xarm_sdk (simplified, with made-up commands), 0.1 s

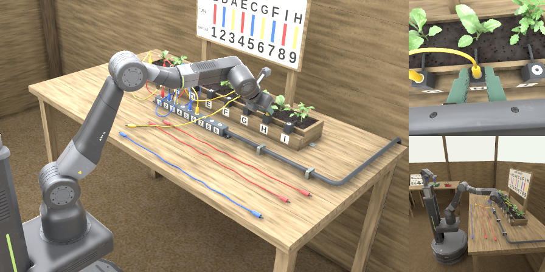R 759 -278 107, 70 1 -71, 1 -100 0, 23. Base. Camera -504 -1163 866, 63 59 -50, 70 -71 4
arm.set_servo_cartesian([758.7, -277.9, 107.4, 179.7, -44.5, 0.9])
arm.set_gripper_position(182)
base.move(0.0, 0.0, 0.0)

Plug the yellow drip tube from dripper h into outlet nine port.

arm.set_servo_cartesian([754.3, -278.0, 110.3, 179.8, -44.5, 0.9])
base.move(0.1, -0.1, 0.0)
